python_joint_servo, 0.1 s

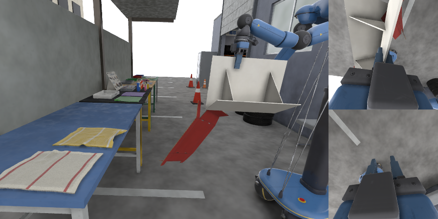R joints 45 20 89 0 -97 -17, 444 -585 1026, 14 -15 -98, -47 -88 6, 40. L joints 1 62 49 1 -108 1, 740 221 1222, 6 -2 -100, 2 -100 2, 7. Torso joints 841. Base. Camera 1160 1199 1232, -3 -97 -26, -100 2 3
right.servo_j([0.792, 0.354, 1.546, -0.002, -1.696, -0.303])
right.gripper.move(0.040)
left.servo_j([0.016, 1.078, 0.860, 0.023, -1.883, 0.012])
left.gripper.move(0.007)
torso.move(0.841)
base.move(0.000, 0.000, 0.000)

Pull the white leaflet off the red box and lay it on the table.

right.servo_j([0.791, 0.352, 1.551, -0.002, -1.697, -0.302])
left.servo_j([0.080, 1.083, 0.832, 0.317, -1.871, 0.032])
left.gripper.move(0.000)
